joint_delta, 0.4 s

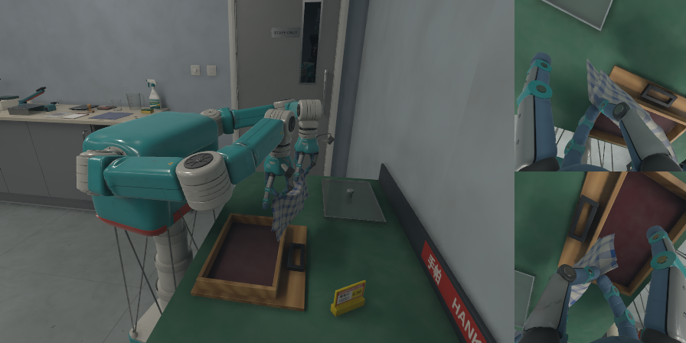R joints 95 29 -62 90 96 -101 -89, 431 -23 216, 1 0 -100, -99 16 -1, 0, tips 0 -10 121, 75 0 122, 0 3 120, -76 0 122. L joints 88 53 -62 99 -82 101 55, 466 189 213, 0 0 -100, 99 -17 0, 0, tips 0 2 124, 78 0 121, 0 -10 124, -76 0 122. Torso joints 393. Base. Camera 640 -738 604, -33 86 -39, 93 36 0

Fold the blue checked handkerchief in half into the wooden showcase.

R431649513611502505304501t500505497i500500500m500495498r500500500 L532391475545501476799500t500490494i500500500m500514492r500500500 B500500500
